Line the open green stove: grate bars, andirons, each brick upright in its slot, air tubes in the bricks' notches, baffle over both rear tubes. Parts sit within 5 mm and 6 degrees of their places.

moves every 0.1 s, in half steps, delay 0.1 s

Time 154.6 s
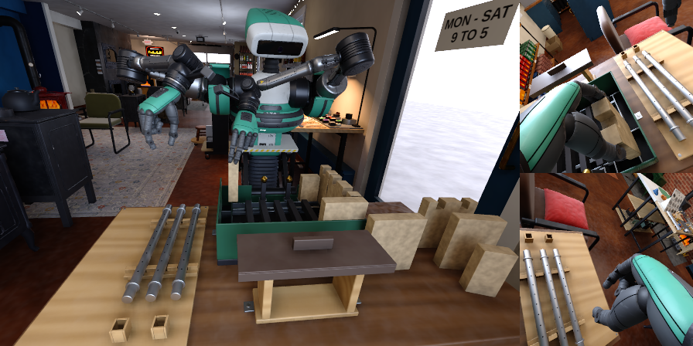C522 R442543395500600500438500422020t515523624i515571626m507543574r490540566l478539559e392499471 L483558426479598496489501599076t515497626i523406626m506407626r490458556l478458551e572483450

L502498500
hold
hold
L496502502
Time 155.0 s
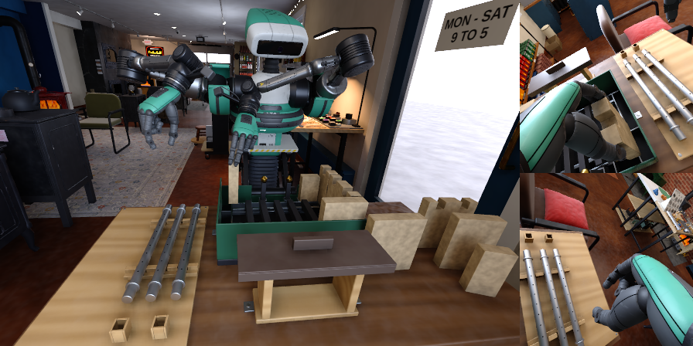C522 R442543395500600500438500422020t515523624i515571626m507543574r490540566l478539559e392499471 L483559426479598497489501599076t515497626i523406626m506407626r490458556l478458551e572484449

L488506507
L478512509
L473514511
L477518511
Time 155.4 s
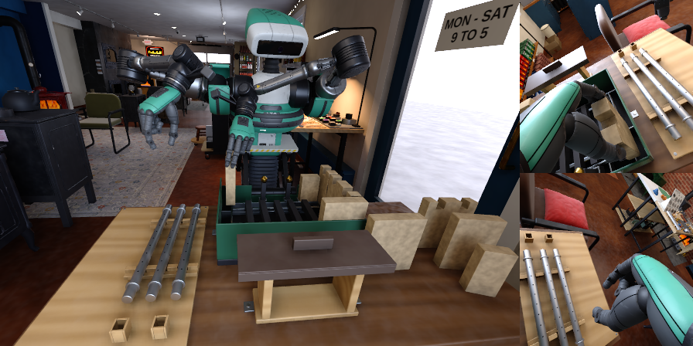C522 R442543395500600500438500422020t515523624i515571626m507543574r490540566l478539559e392499471 L479562427479598497489501599076t515497626i523406626m506407626r490458556l478458551e567485448

L482518507e476524491
L492520504e491530488
L498518502500500500500e496528490
L502516500e498524492
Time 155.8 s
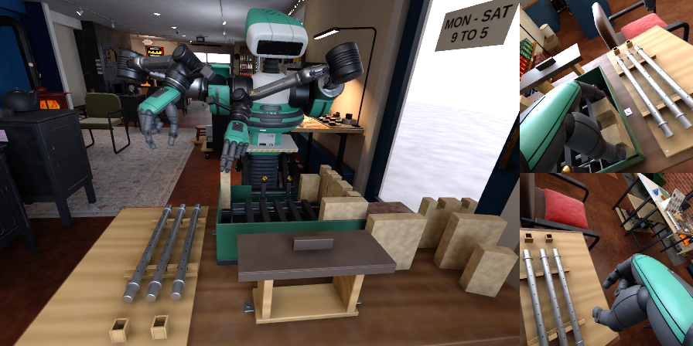C522 R442543395500600500438500422020t515523624i515571626m507543574r490540566l478539559e392499471 L476567428479598497489501599076t515497626i523406626m506407626r490458556l478458551e564489447

L502510500i500509501m499509499r500499500e504524492
L502504500e504514496
hold
hold
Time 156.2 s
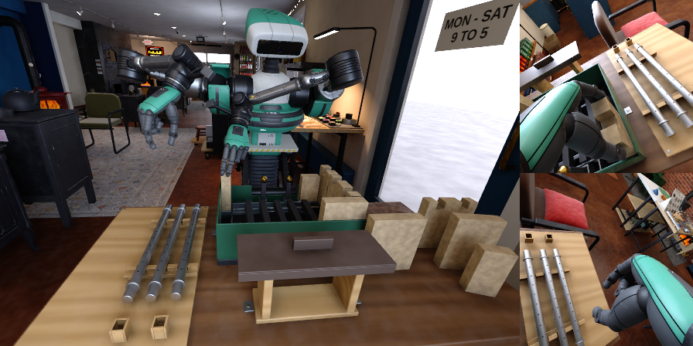C522 R442543395500600500438500422020t515523624i515571626m507543574r490540566l478539559e392498471 L476569428479598497489501599076t515497626i523406626m506406626r490457556l478458551e564494445

hold
L500508502
L502520502e502522494
L502524500e502532492
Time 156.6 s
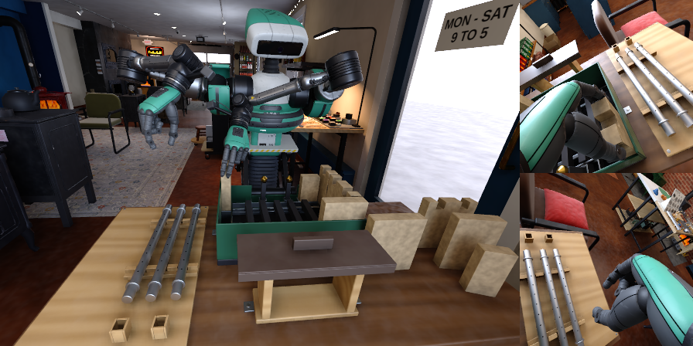C522 R442543395500600500438500422020t515523624i515571626m507543574r490540566l478539559e392499471 L476572428479598497489501599076t515497626i523406626m506406626r490457556l478458551e564496444

L502522498t500487501i500507501m500507500e504532492
L500512500t500496500i500502500m500502500
Lt500501500i500499500m500499500
hold
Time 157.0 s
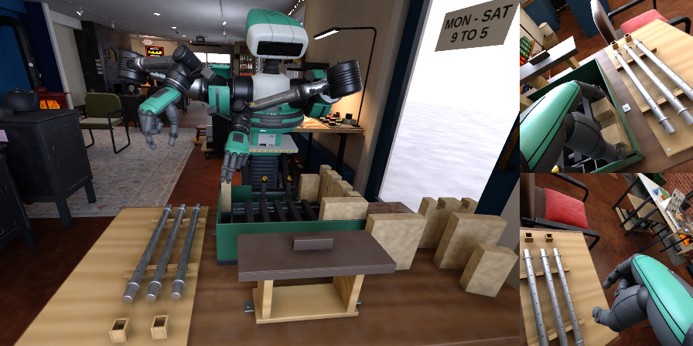C522 R442543395500600500438500422020t515523624i515571626m507543574r490540566l478539559e392499471 L476575428479598497489501599078t515498626i523405626m506405626r490457556l478458551e565501443

hold
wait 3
L500502500t500498500
Li500502500
Lt500497501m500501500
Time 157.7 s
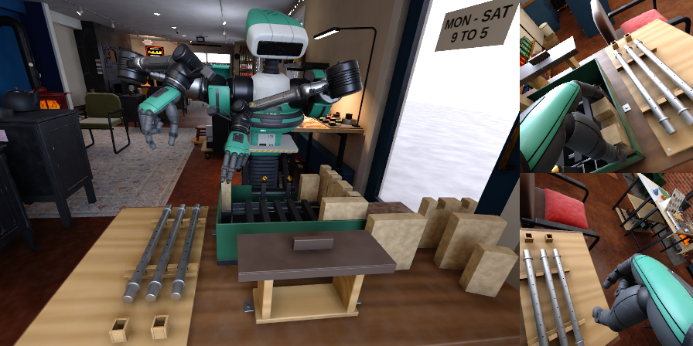C522 R442543395500600500438500422020t515523624i515571626m507543574r490540566l478539559e392499471 L476575428479598497489501599080t515499626i523404626m506405626r490457556l478458551e565501443

hold
Li500502501
Li500502501
L500492500t500495501m500502500e500504500
L500478500e510514498
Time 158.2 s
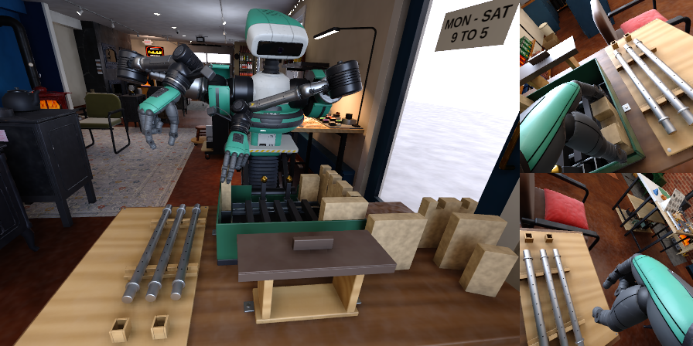C522 R442543395500600500438500422020t515523624i515571626m507543574r490540566l478539559e392499471 L477575428479598497489501599081t515501626i524404626m506405626r490457556l478458551e565501443

L502452498t500503500i500499500r500503510l501503509e518506499
L506426498t500500499i500501500m500504500r500502508l501503507e518480505
L528420491500502498500t500492501i500504501m500507500r500501503l501501503e537464510
L559440479500504494500t500482501i500509501m500510499r500500497l500499498
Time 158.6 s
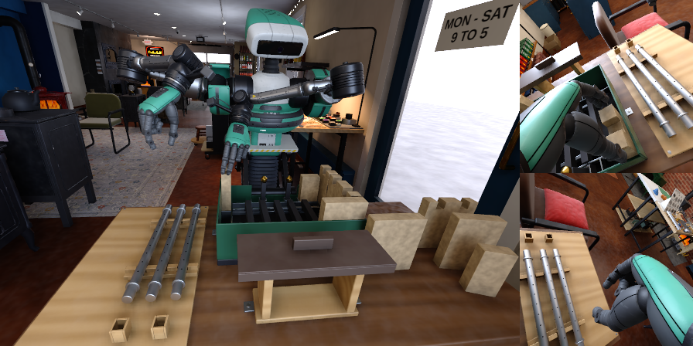C522 R442543395500600500438500422020t515523624i515571626m507543574r490540566l478539559e392498471 L478562427479598497489501599078t515499626i523405626m506408626r490459564l479461557e571498444

L584466466500504494500t500507498i500497499m501501500r500500503l500500503
L598488459500506494500t500507497i500500498m501503500
L602504459502506492500t500503497i500504498m500508500r500500504
L602508461501506490500t500493499i500509499m500512500e590502534
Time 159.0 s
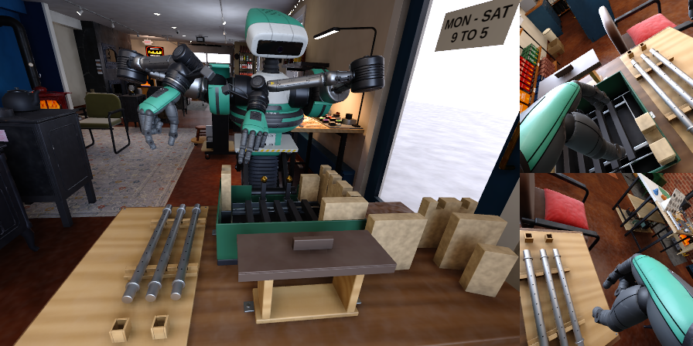C522 R442543395500600500438500422020t515523624i515571626m507543574r490540566l478539559e392499471 L497557420484599497493502600072t515498625i523408626m507414625r490460566l479461560e591497449

L600508461499506490500t500489500i500511500m500505500e586500540
L600506459500506492500t500488500i500512500m500504500e580504544
L600508459500506492500t500494500i500503500m500504499r500500499l500500499e574510546
L602508459500506492500t501487498i500505499m500510498r500500497l500500497e567510549
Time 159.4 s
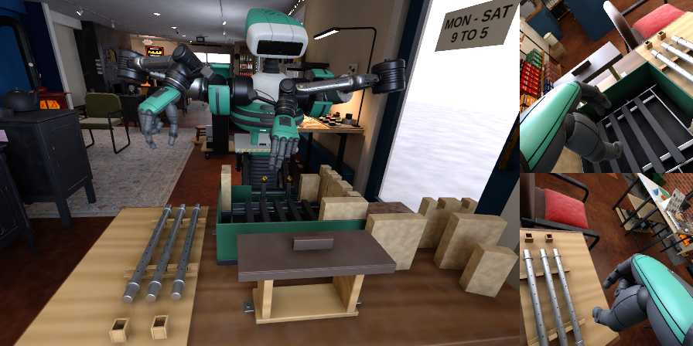C522 R442543395500600500438500422020t515523624i515571626m507543574r490540566l478539559e392499471 L519558410490599498497502600047t515485624i523422625m506424625r490460566l479461560e609498458

L602508459500506492500t500498500i500503500m500501500r499500500l501500500
L602506459500506492500t500497500m500500501r500500501l500500501
L602508459499506490500t499502501m500496501
L600508459499506490500e540512544
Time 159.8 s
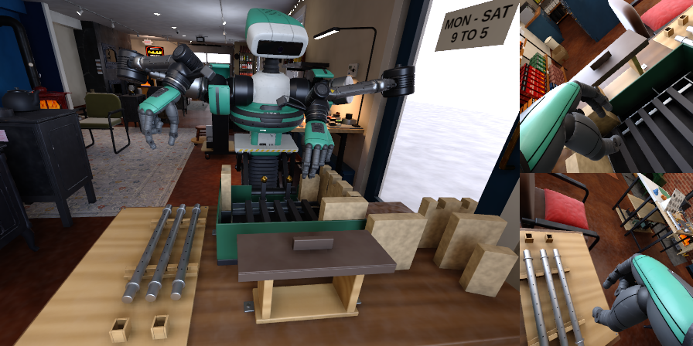C522 R442543395500600500438500422020t515523624i515571626m507543574r490540566l478539559e392499471 L542560401496600498503502600039t515480624i523425625m506427625r490460566l479461559e621502469

L600508459500506492500e534510542
L602506459500506492500e528508539
L602506459500506492500
L602508461500506492500
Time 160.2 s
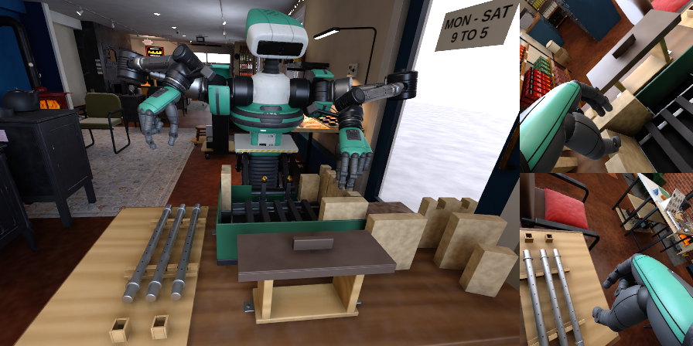C522 R442542395500600499438500422020t515523624i515571626m507543574r490540566l478539559e392498471 L565562392502600498508502600041t515481625i523425625m506425625r490460566l478461560e628504478

L600508459499506490500
L600506457499506490500
L602508459500506492500e506506510
L602508459498506492500e504502508
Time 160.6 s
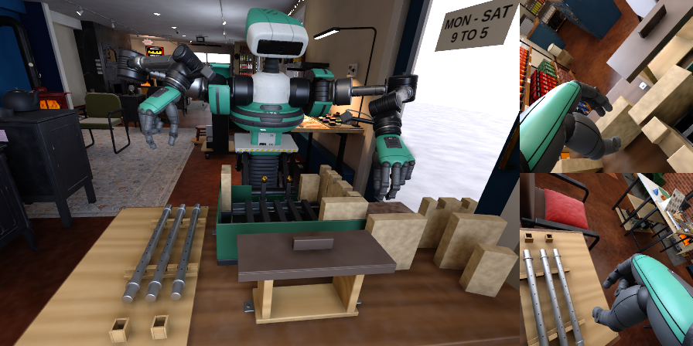C522 R442543395500600500438500422020t515523624i515571626m507543574r490540566l478539559e392498471 L584563384508600498512501599041t515481625i523425625m506425625r490460566l478461560e630506481

L600506459498506492500
L600506459500506492500
L602508459499506490500
L602508459499506490500
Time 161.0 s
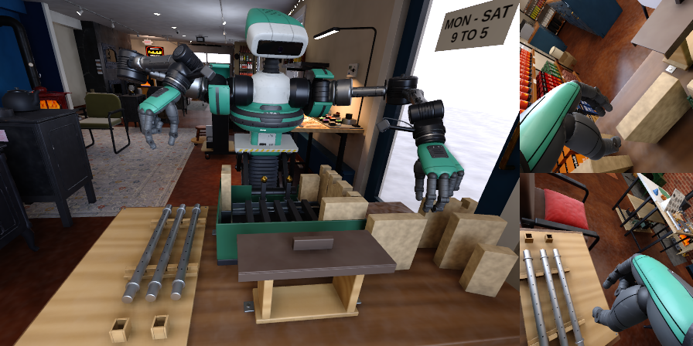C522 R442542395500600499438500422020t515523624i515571626m507543574r490540566l478539559e392498471 L610565373514599497517501599041t515481625i523425625m506425625r490460566l478461560e630508480

L602508459498506492500
L600508459498506492500
L590520463498506492500
L569542473500506492500e474526461
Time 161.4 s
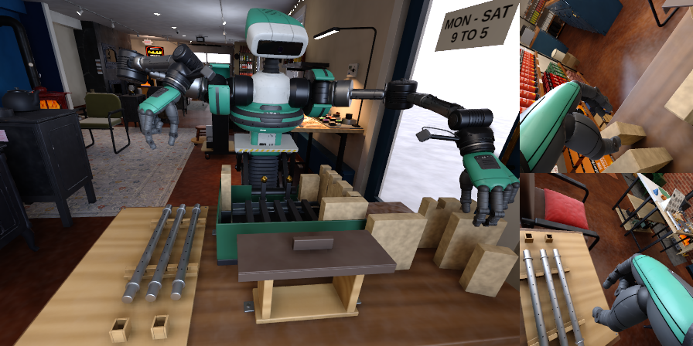C522 R442543395500600499438500422020t515523624i515571626m507543574r490540566l478539559e392498471 L632567364519598495521501598041t515481625i523425625m506425625r490460566l478461560e625513472

L543552484e479522471
L520542491
L506522498498500498500
hold
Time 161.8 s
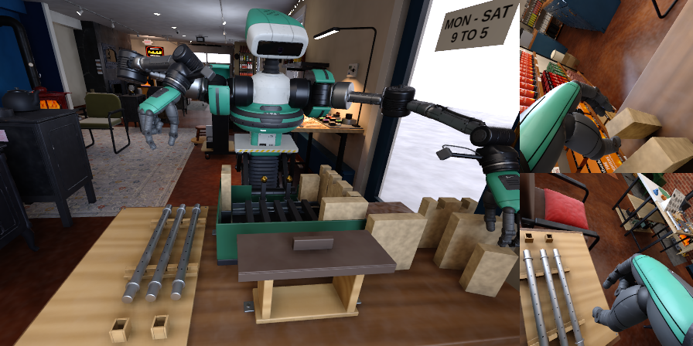C522 R442543395500600500438500422020t515523624i515571626m507543574r490540566l478539559e392499471 L640577361522597495523500597041t515481625i523425625m506425625r490460566l478461560e622517468

hold
L498500500
hold
L500508498
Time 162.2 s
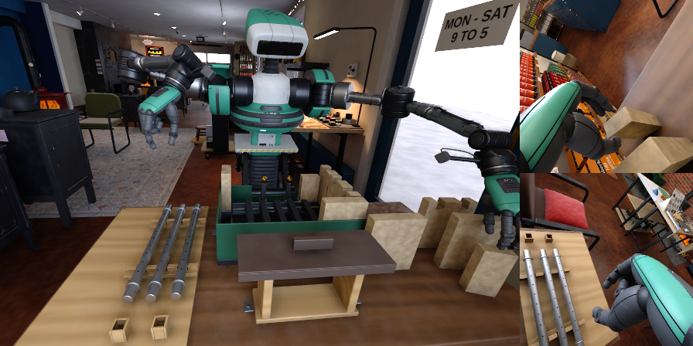C522 R442543395500600500438500422020t515523624i515571626m507543574r490540566l478539559e392499471 L640578361522597494523500597041t515481625i523425625m506425625r490460566l478461560e622517468

L502520494500500498500
L502534494
L500542498
L500540498t500497500m500501500
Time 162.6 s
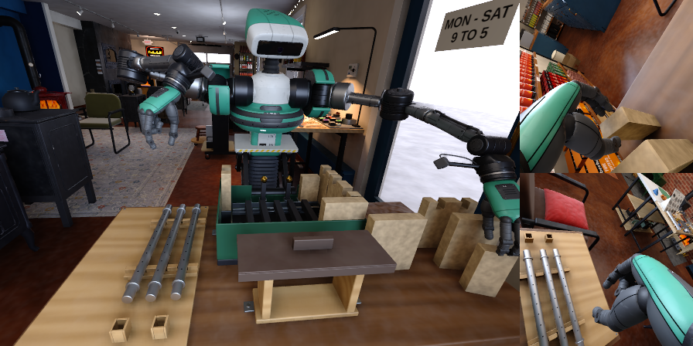C522 R442543395500600500438500422020t515523624i515571626m507543574r490540566l478539559e392499471 L640583360523597495523500597041t515481625i523425625m506425625r490460566l478461560e621520466

L500532500498500498500t501492499i500503500m500503500r500500499l501500499
L500522502t500497500i500501500m500501500r499500500l501500500
Lt500501500i500501500m500501500r500500501
Lr500500501
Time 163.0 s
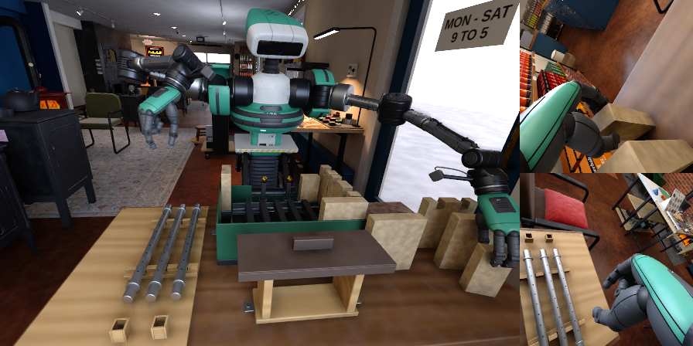C522 R442543395500600500438500422020t515523624i515571626m507543574r490540566l478539559e392499471 L640589360524597494523500597034t515476624i523427625m506427625r490460566l479461559e620523466

Lt500498500i500502500m500503500
L500500500t500493500i500508500m500508500
Lt500499500i500503500m500502500
Lt500496499m500500499r500500499l500500499
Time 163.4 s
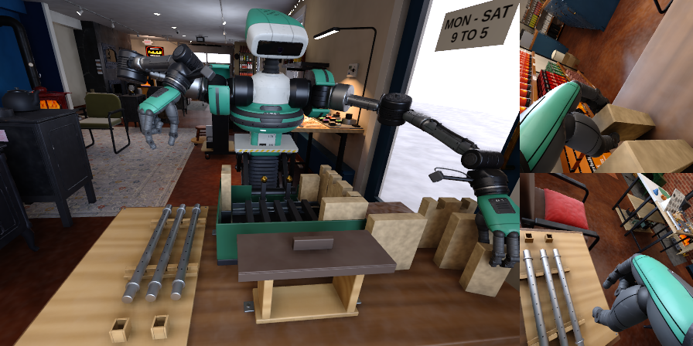C522 R442543395500600500438500422020t515523624i515571626m507543574r490540566l478539559e392499471 L640589360524597494523501597028t515475625i524432625m506432625r490460566l479461560e620523466

Lt501489497i500502499m500502498r500500497l500500497
Lt502482495i499507498m500507497
L500498500t501485496r500500497l501500497
L500488500t501484496i499510498m499510498r500500497
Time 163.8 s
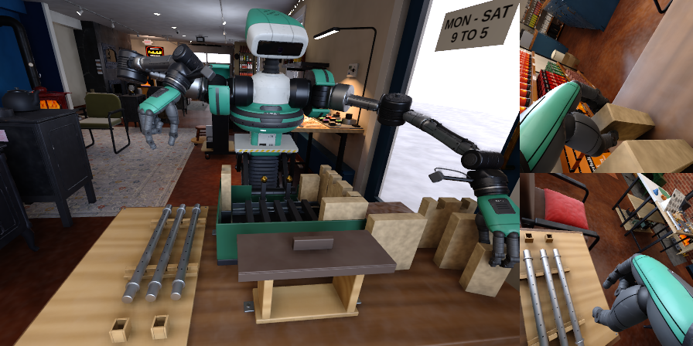C522 R442543395500600500438500422020t515523624i515571626m507543574r490540566l478539559e392499471 L640590360524597494523500597025t515471623i523431625m507431624r490460563l479461557e620523466

L500474502r500500497l501499498
L500450500t501483495m499510497r500500497l500500498
L498426500r500500497l500500498
L492406502e511452511
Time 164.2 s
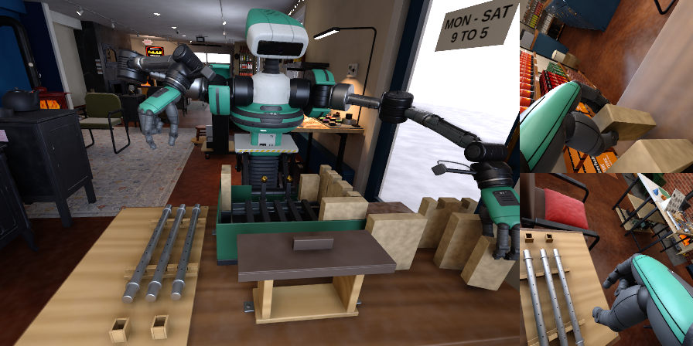C522 R442543395500600500438500422020t515523624i515571626m507543574r490540566l478539559e392499471 L640580360524597494523500597025t515472624i523432625m506432625r490460559l479461554e622519467

L486394507r500499498l500499498
L475392513500498500500
L461400520
L445410527502496500500m500509497r499499499l500499499
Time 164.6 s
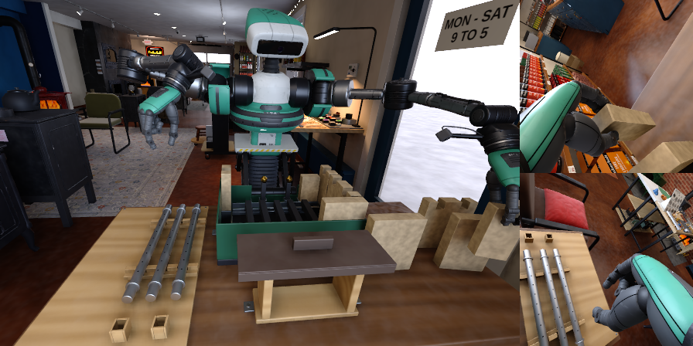C522 R442543395500600500438500422020t515523624i515571626m507543574r490540566l478539559e392498471 L635558362524597494522501597025t515472624i523432625m506432625r490459558l479460552e625508472

L432424533502494502500
Re500502500 L418440538500494502500e514466533
L408456543500494500500r500499499l500499499e511470529
L402470547500494500500e509480524
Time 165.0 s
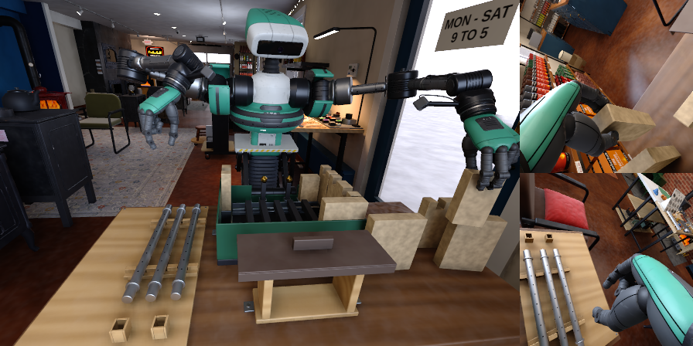C522 R442543395500600500438500422020t515523624i515571626m507543574r490540566l478539559e392499471 L618545370524597495518501598025t515472624i523432625m506432625r490458557l478458551e628501480

L400478547500492500500e505484516
L400486547502492500500e500486508
L400486545502494500500e496482502
L400486545500494502500e490476495
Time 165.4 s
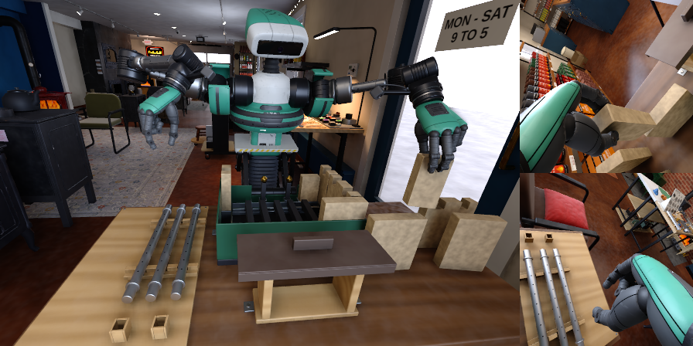C522 R442543395500600500438500422020t515523624i515571626m507543574r490540566l478539559e392498471 L597541381525597496513501599025t515472624i524432625m506432625r490458556l478458551e629497482

L400486547500494502500
L400486547502494500500
L400484547502494500500
L402484547500492500500
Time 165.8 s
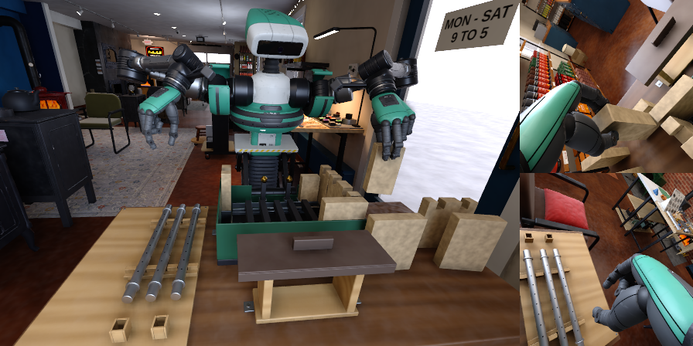C522 R442543395500600500438500422020t515523624i515571626m507543574r490540566l478539559e392498471 L575539391524597497508501600025t515472624i524432625m506432625r490458556l478458551e625493479

L402486545500492500500e464464470
L402486545502494500500
L402484547502494500500
L400486547500494502500
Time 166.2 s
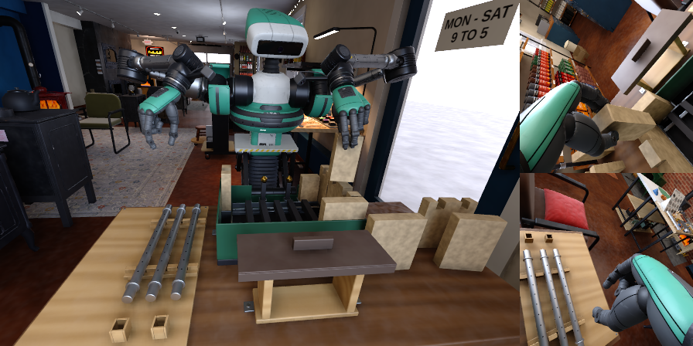C522 R442543395500600500438500422020t515523624i515571626m507543574r490540566l478539559e392498471 L553536401525597499503500600025t515472624i524432625m506432625r490458556l478458551e616485471

L402486547500494500500e438464463
L402486547500492500500e428462464
L402484545500492500500e422464466
L402486545502494500500e418470468
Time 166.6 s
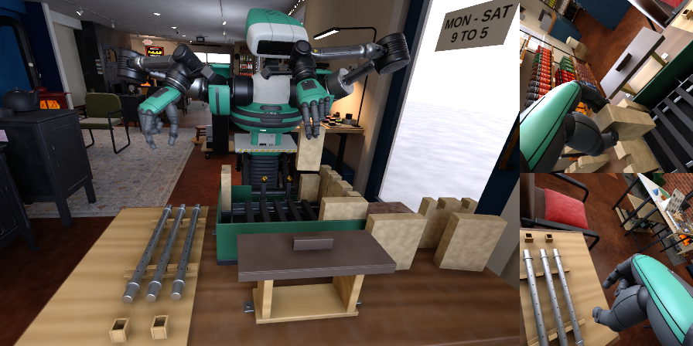C522 R442543395500600500438500422020t515523624i515571626m507543574r490540566l478539559e392498471 L531533412524597500497501600025t515472624i524432625m506432625r490458556l478458551e601478463

L402486545500494500500e415472472
L402492547500494500500e409478475
L402502547500494500500e405484479
L406522543500494502500e405494481
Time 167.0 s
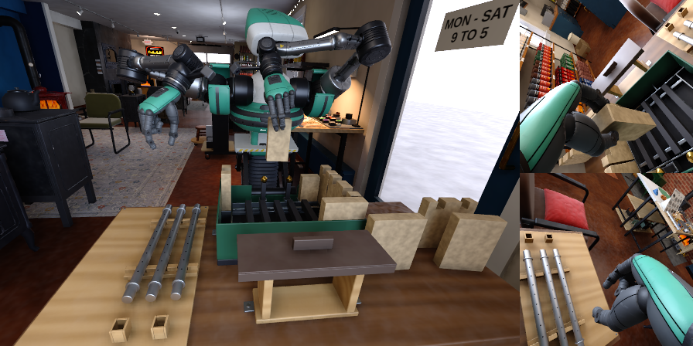C522 R442543395500600500438500422020t515523624i515571626m507543574r490540566l478539559e392498471 L510532422525597501492501600025t515472624i524432625m506432625r490458556l478458551e581473458

L414542540500494502500
L432566533500494500500
L449586525e438558463
L469598514e464590452
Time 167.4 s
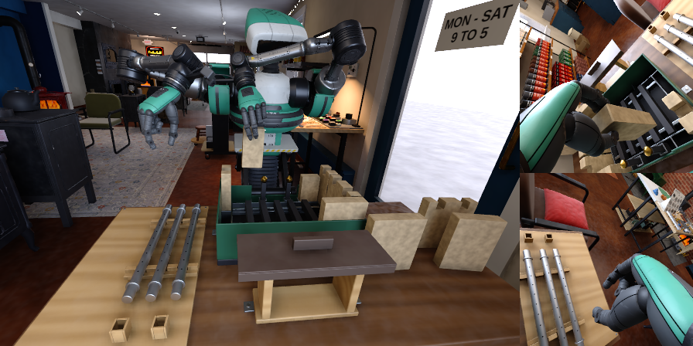C522 R442543396500600500438500422020t515523624i515571626m507543574r490540566l478539559e392498471 L494546430525597502488501599025t515472624i524432625m506432625r490458556l478458551e563479452

L484600507500498502500e480606453
Re500500500 L494588504e492598464
L498570502e499584476
L500546502e501560486
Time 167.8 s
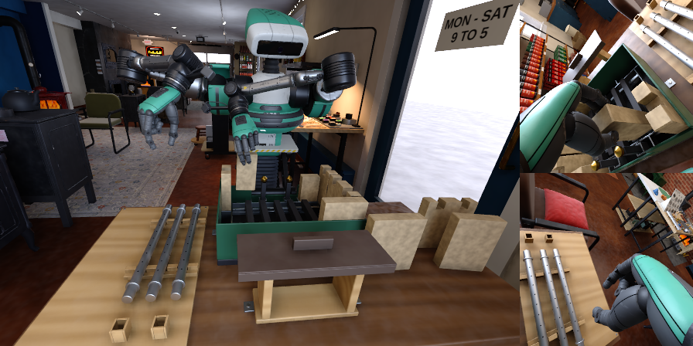C522 R442543395500600500438500422020t515523624i515571626m507543574r490540566l478539559e392498471 L492566431524597503487500599025t515472624i524432625m506432625r490458556l478458551e560500444

L502524502e502532494
L502510500e500514498
L500500500e498502500
Le498500500
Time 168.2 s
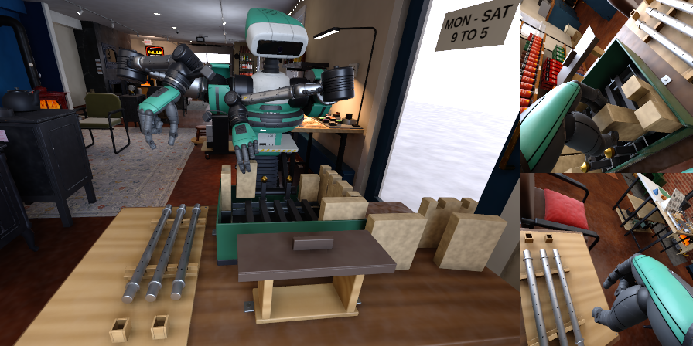C522 R442543395500600500438500422020t515523624i515571626m507543574r490540566l478539559e392498471 L492570431524597503487500599025t515472624i524432625m506432625r490458556l478458551e561504443

hold
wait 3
L502496500
hold
hold
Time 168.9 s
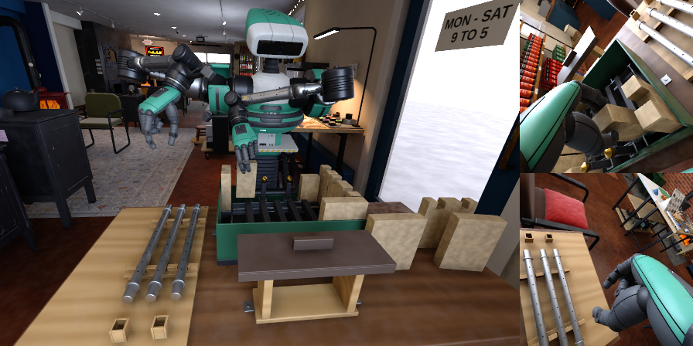C522 R442543395500600500438500422020t515523624i515571626m507543574r490540566l478539559e392498471 L492569431524597503487500599025t515472624i524432625m506432625r490458556l478458551e561504443

hold
L496502506e498514498
L493508510502502498500e490522499
L487514517e488534497
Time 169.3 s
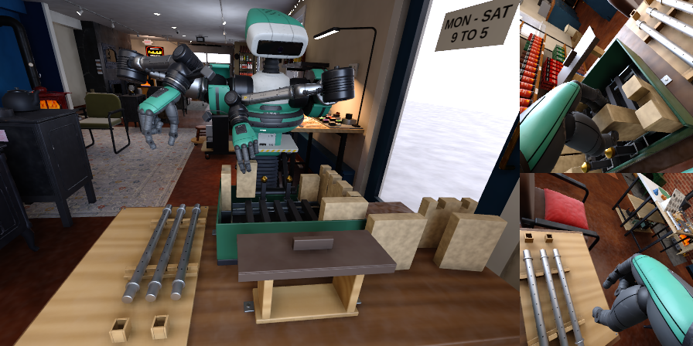C522 R442543395500600500438500422020t515523624i515571626m507543574r490540566l478539559e392498471 L491570432524597503488500599025t515472624i524432625m506432625r490458556l478458551e560507443

L483518521502502498500t500483495m500510496r500499500e484542497
L483520521e484540499
L489518515502502500500e490530501
L494520508e496528500
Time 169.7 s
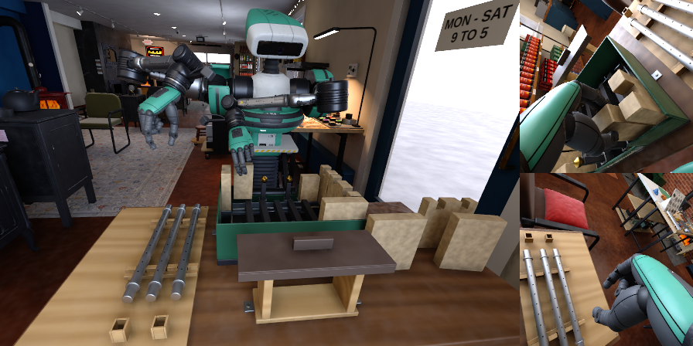C522 R442542395500600500438500422020t515523624i515571626m507543574r490540566l478539559e392498471 L488574435525597504489499599025t515472624i524432625m507432625r490457556l478458551e557515442

L498522504e498528500
L500518500e500526502
L500512500e500522502
L500506500
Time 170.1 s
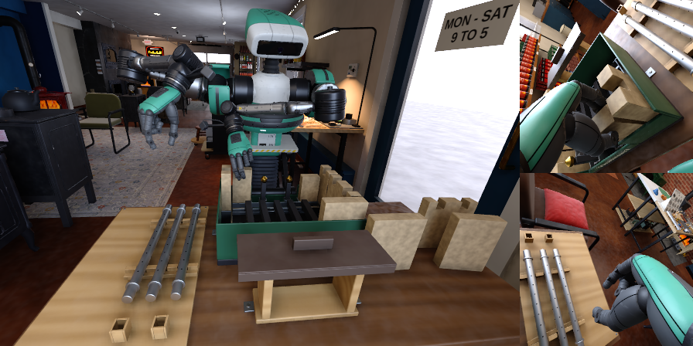C522 R442542395500600500438500422020t515523624i515571626m507543574r490540566l478539559e392498471 L488579436525597504490498599025t515472624i524432625m507432625r490457556l478458551e557521443

hold
hold
L500508500
L500520500e500524502
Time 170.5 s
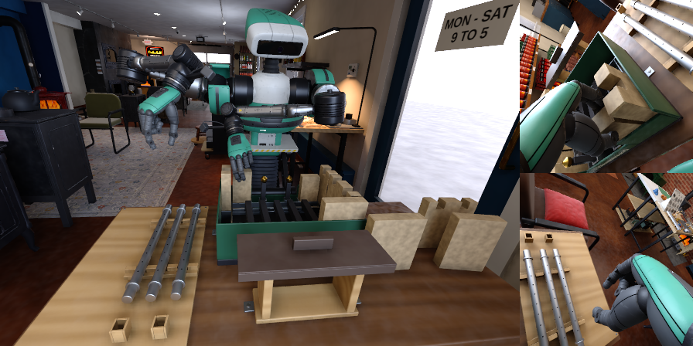C522 R442543395500600500438500422020t515523624i515571626m507543574r490540566l478539559e392498471 L488579436525597504490498599025t515472624i524432625m507432625r490457556l478458551e557521443

L500526500e500534504
L502524502t501487496i499506498m500507497e500528504
L502514502t500496499i500502499m500503499e500514502
Lt500501500i500499500m500499500e500506500
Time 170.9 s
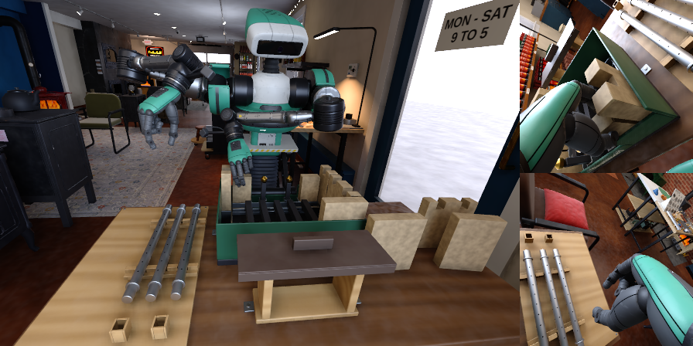C522 R442543395500600500438500422020t515523624i515571626m507543574r490540566l478539559e392498471 L488585436525597504489498599025t515473624i523432625m507432625r490457556l478458551e557527443

Lt500501500i500498500m500498500
Lt500501500i500498500m500498500
Lt500502500i500498500m500498500
Lt500504500i500497500m500496500
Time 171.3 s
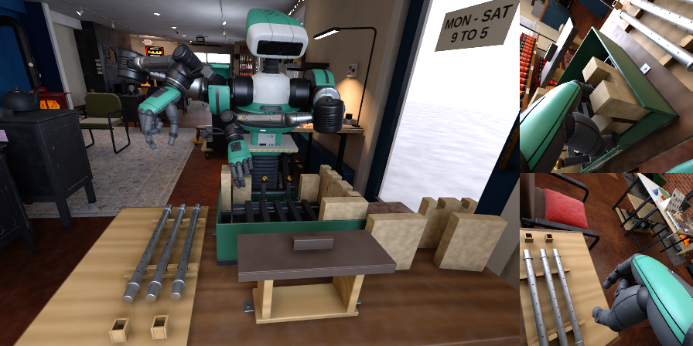C522 R442543395500600500438500422020t515523624i515571626m507543574r490540566l478539559e392499471 L488585436525597504490498599030t515475624i524430625m507429625r490457556l478458551e557527443

Lm500498500
Lt500503500r500500503l500501501
Lr500500504l501502505
L500496500r500501504l500502504
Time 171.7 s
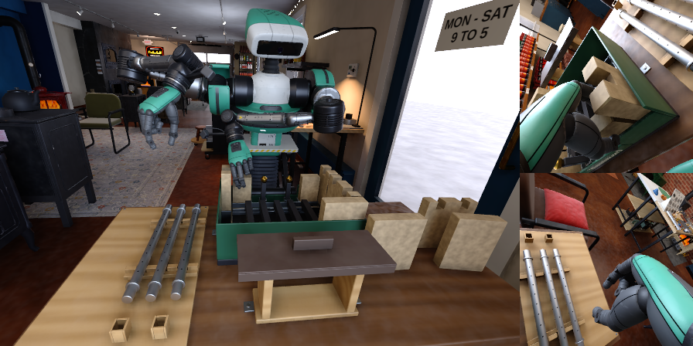C522 R442543395500600500438500422020t515523624i515571626m507543574r490540566l478539559e392499471 L488585436525597504490498599036t515479624i524427625m507427625r490457559l478459552e557527443

L500484500t500501500m499499500r500504505l501502505
L500466500r500503504l501501504
L500438500r500502503l501500504
L506416498t501502500i500498500m500499500r500500502l500500502e506448496
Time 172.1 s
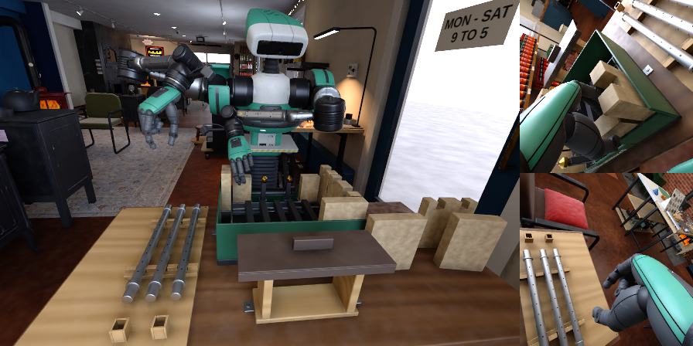C522 R442543395500600500438500422020t515523624i515571626m507543574r490540566l478539559e392499471 L488578436525597504490498599037t514479624i524427625m506426625r490461564l479461558e558525443

L525408489500502500500e528412495
L547412480500502504500r500499501l500500501e556394499
L571438470500502506500r500499501e586414506
L592466461500502508500
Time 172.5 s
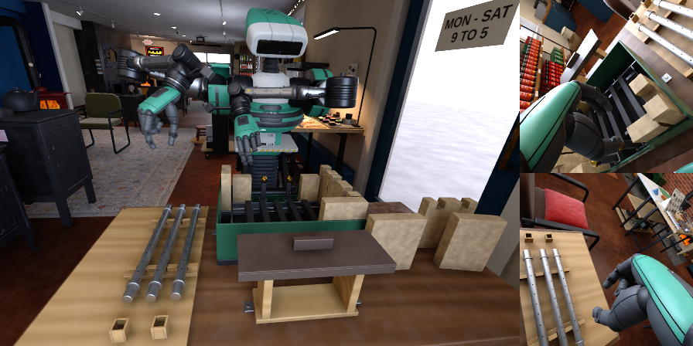C522 R442543395500600500438500422020t515523624i515571626m507543574r490540566l478539559e392498471 L497560432523597504491499600040t515481624i524425625m506426625r490460566l479461560e569505443

L602488457500504508500
L602498455500504508500
L602502455500502508500e620506542
L602502457500502508500e613506552
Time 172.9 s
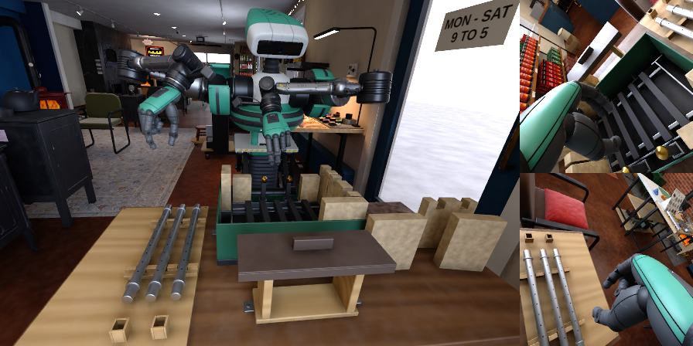C522 R442543395500600500438500422020t515523624i515571626m507543574r490540566l478539559e392499471 L519559421516599503494498600040t515481624i524425625m506426625r490460566l479461560e596506449

L602502459498504508500e607512563
L604502461499504510500e602516573
L606502461501502510500e590516578
L606504461500502508500e576516578
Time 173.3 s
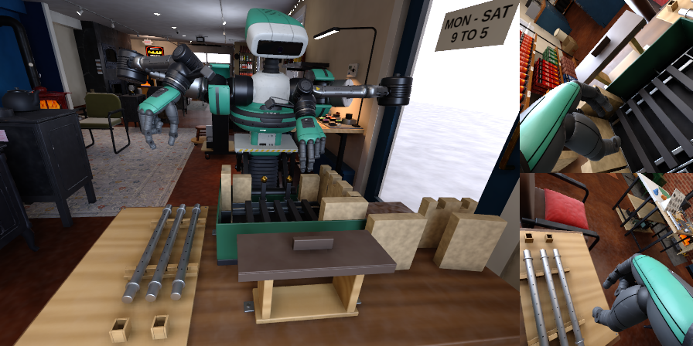C522 R442543395500600500438500422020t515523624i515571626m507543574r490540566l478539559e392499471 L542560412509600503496498600040t515481624i524425625m506426625r490460566l479461560e619509465

L604502463498502508500e566514581
L604502465499502510500
L606502465501504510500
L606504467500504508500
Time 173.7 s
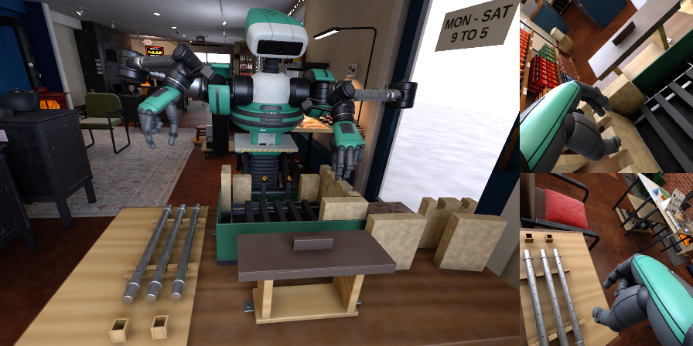C522 R442543395500600500438500422020t515523624i515571626m507543574r490540566l478539559e392498471 L565560404502600503499498600040t515481624i524425625m506426625r490460566l479461560e631512482

L606502467498502508500
L606502467498502508500
L607502469500504508500
L607502469501504510500
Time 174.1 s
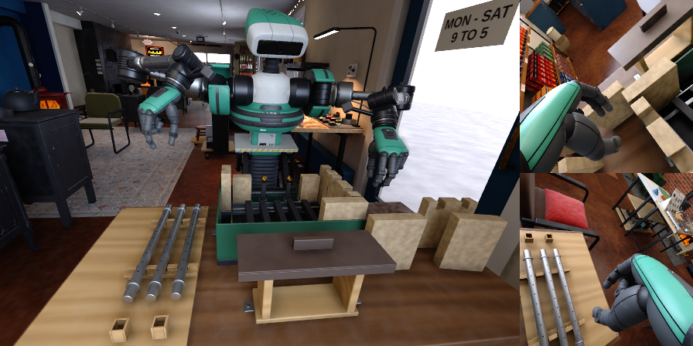C522 R442543395500600500438500422020t515523624i515571626m507543574r490540566l478539559e392498471 L588561396496600502502498600040t515481624i524425625m506426625r490460566l479461560e636514493

L606504467499502510500
L606502467498502508500e502498508
L607502469498504508500e500496498
L606500467498504508500
